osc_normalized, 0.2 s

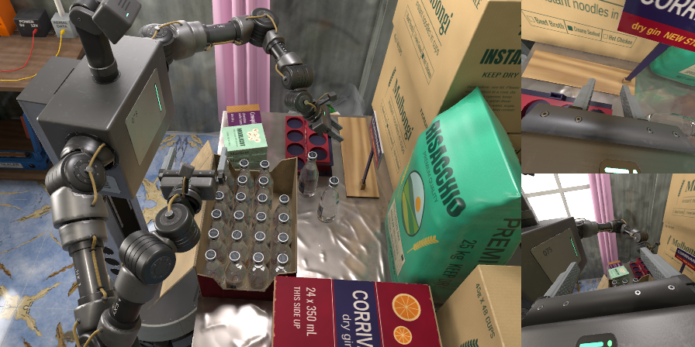R 328 -159 552, -11 99 -7, 99 12 11, 110. L 660 333 201, 73 12 -67, 16 -99 0, 46. Base. Camera 585 -768 1279, -11 62 -78, 98 20 1

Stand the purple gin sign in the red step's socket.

[0.000, 0.000, 0.000, 0.000, 0.000, 0.000, -1.00, 0.166, -0.216, 0.118, 0.006, -0.020, 0.000, 0.11, 0.000, 0.000, 0.000]
